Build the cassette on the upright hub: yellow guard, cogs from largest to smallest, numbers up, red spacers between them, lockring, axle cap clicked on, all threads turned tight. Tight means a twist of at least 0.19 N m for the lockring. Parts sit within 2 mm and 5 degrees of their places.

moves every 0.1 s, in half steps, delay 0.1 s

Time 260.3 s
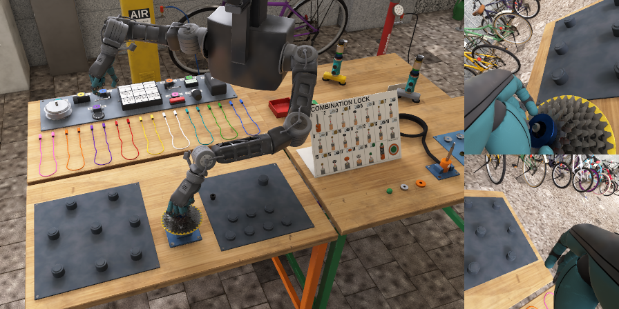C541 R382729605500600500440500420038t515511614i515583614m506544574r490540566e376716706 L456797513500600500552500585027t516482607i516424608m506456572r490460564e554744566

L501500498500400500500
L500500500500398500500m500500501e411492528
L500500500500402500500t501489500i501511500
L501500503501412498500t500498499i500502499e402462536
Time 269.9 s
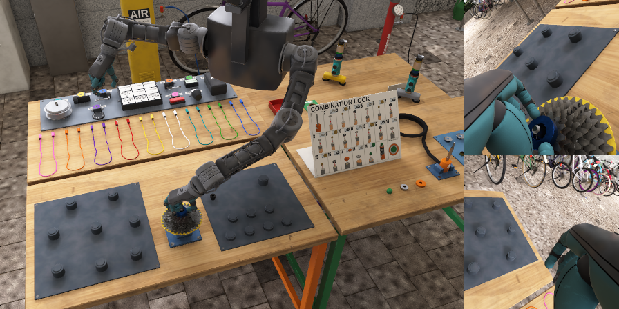C541 R381729605500600500440500420038t515511614i515583614m506544574r490540566e376716706 L455797514500600500600500498023t517480607i517429608m506455564r490457556e548741566

L503502499499434502500t498504500
L500500500499426502500t500502500e549508492
L498498499501424503500t501500500i500498500m500501504r500502504e526514498
L498498499501420503500t501499500m500502506r500502506
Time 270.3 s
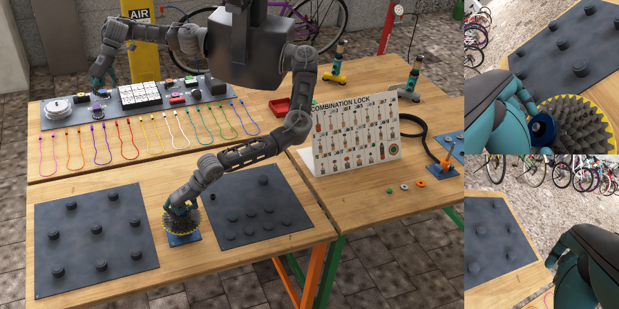C541 R381730605500600500440500420038t515511614i515583614m506544574r490540566e376716706 L456798513500600500589500546028t516483607i516425608m506455565r490458557e557742565

L500498500502416501500i500499499m500501507r500502506
L501500498500412500500t500499499m500500505r500501505
L498500499500406500500m500500504
L498500499500402500500r500500502e435498516
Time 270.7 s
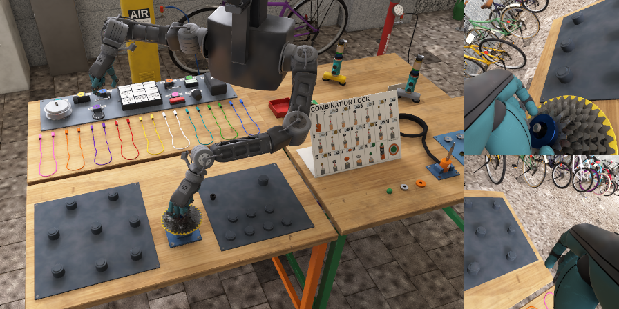C541 R381729605500600500440500420038t515511614i515583614m506544574r490540566e376716706 L456797513500600500545500589027t517482606i516424607m506456573r490460565e553743566

L500500500500398500500
L501500498500398500500t500497500i501503500
L501502503500406500500t501491500i501507500e401480538
L501502503500418500500t500497500i500503500e401462538
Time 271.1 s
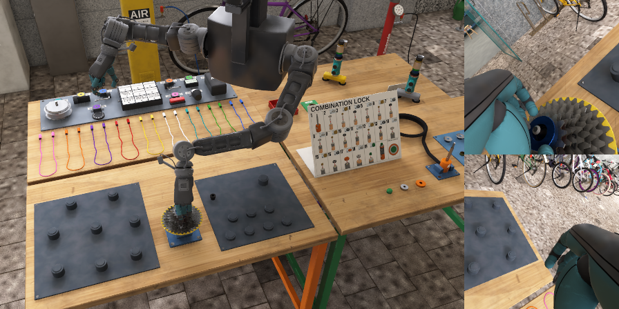C541 R381729605500600500440500420038t515511614i515583614m506544574r490540566e376716706 L456798513500600500477500597022t517479606i517428607m506457574r490460565e535742572

L503498499500428500500t500496499i500504498m500500497r500500497
L503498499501454498500t501493498i501506497
L502500501501480498500m500500497r500500497
Lt501490498i501508498m500500497r500500497
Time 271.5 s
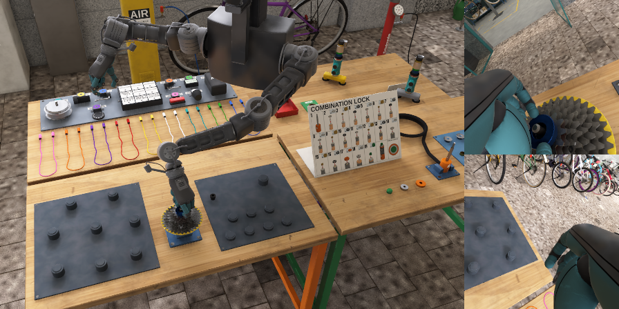C541 R381729605500600500440500420038t515511614i515583614m506544574r490540566e376716706 L456797513500600500445500584021t516478606i517429607m506457571r490460562e522737579

Li501509498m500500497
Lt501490497m500500497r500499497
Lm500500497r500499497
L501500498500504500500t502488496i502510496m500500497
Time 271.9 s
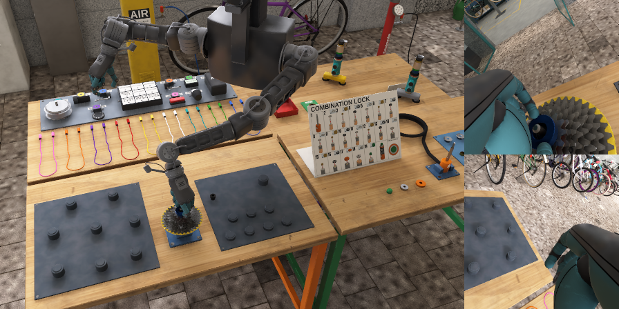C541 R381729605500600500440500420038t515511614i515583614m506544574r490540566e376716706 L456797513500600500445500584021t516479607i517429607m506456567r490459559e521737579

L499500497500524500500t502483494i503515494m500500497r500499498e539500473
L499500497500548500500t502482494i503516493m500499498
L499500497500560500500t501481494i503517493m500499498r500499499
L499500497500560500500t501481493r500499499
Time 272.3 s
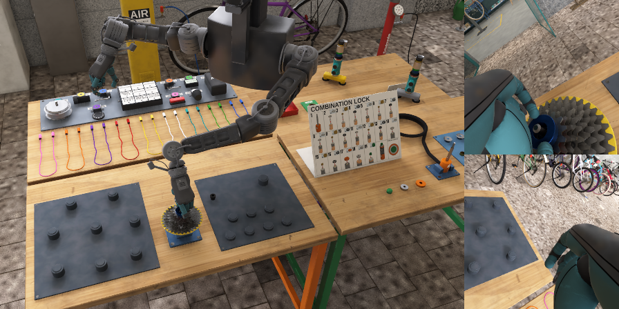C541 R382730605500600500440500420038t515511614i515583614m506544574r490540566e376716706 L456797513501600499470501595021t517478607i517430608m506456564r490458557e533738572

L497500496500560500500m500499499
L496500498500560500500e563498474
L496500498500562500500
L496500498500562500500
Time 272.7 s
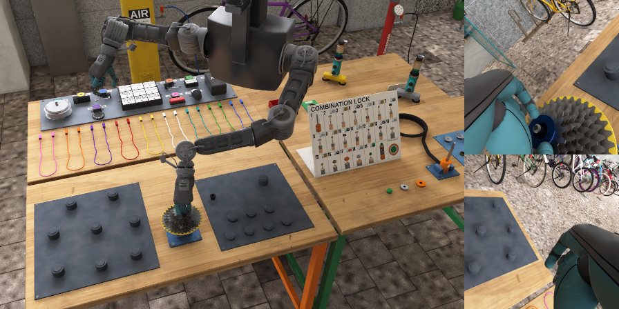C541 R382730605500600500440500420038t515511614i515583614m506544574r490540566e376717706 L456797513501600499512501599021t517479607i517430608m506455563r490457556e545738566

L498500499502560501500
L498500499500560500500
L498500499500562500500e537494490
L497500501500562500500
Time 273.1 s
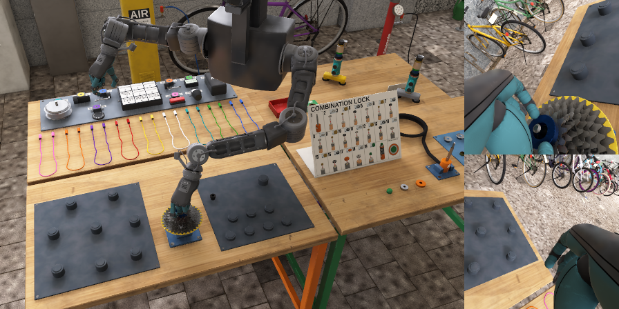C541 R381729605500600500440500420038t515511614i515583614m506544574r490540566e376716706 L456797513501600500552500585021t517478607i517430608m506455563r490457556e554738564

L497500501500560500500
L497500501500560500500
L497500501500560500500
L499500502500560500500
